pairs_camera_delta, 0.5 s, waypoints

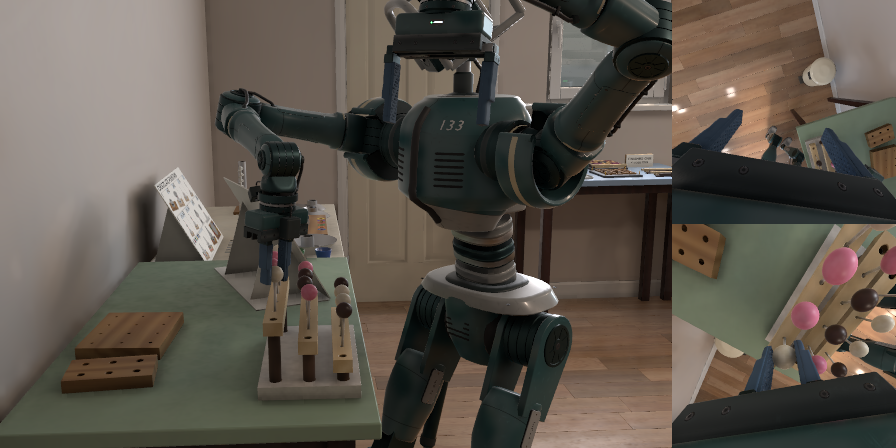R -110 92 1320, -6 97 23, 69 -12 71, 29. L 122 -135 910, -9 100 2, -88 -9 46, 110. Base. Camera 567, -2 -98 -21

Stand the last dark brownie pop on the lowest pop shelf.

R: position x=+0 y=+2 z=+1 rotation rx=+0.1 ry=+0.0 rz=-0.1 grip=+11 | L: position x=+0 y=+0 z=+0 | base forward=+0 left=+0 turn_left=+0.0
